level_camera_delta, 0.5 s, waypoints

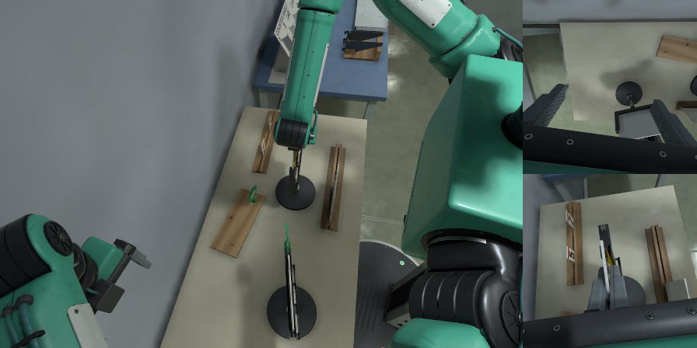R 52 705 579, 11 79 61, 99 0 -17, 2. L -259 480 84, 0 100 0, 40 0 92, 110. Base. Camera 996, -7 84 53, 100 8 0

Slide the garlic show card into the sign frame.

R500483496499500499522 L514535539500510500450 B500500500
